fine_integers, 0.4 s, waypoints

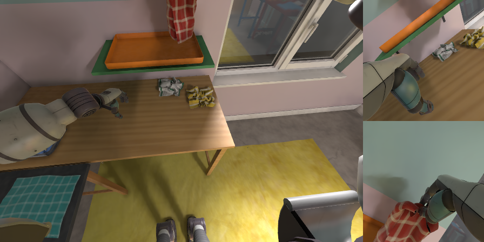R 901 -91 659, 63 0 -77, 77 1 63, 1, tips 21 50 152, 31 70 154, 6 72 154. L 617 257 205, 17 -3 -98, -97 16 -18, 76, tips 22 -10 153, 30 -106 155, 6 -106 154. Base. Head -6 54. Camera 114 -7 749, 58 -6 -81, -10 -100 0
90085,-9060,65914,18189,18304,6527,82,2078,4982,15151,3085,6983,15392,607,7225,15408,61660,25746,20457,-19515,23070,-2078,7605,2171,-952,15289,2993,-10574,15457,573,-10620,15445,0,0,0,-988,9511

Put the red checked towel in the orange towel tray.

106020,-9713,63684,18136,18254,6616,0,2533,7555,14053,2938,5246,14673,668,6361,15031,61681,25746,20485,-19514,23075,-2096,7625,2185,-940,15289,2990,-10579,15456,575,-10634,15448,-2,4,-3,-975,9510
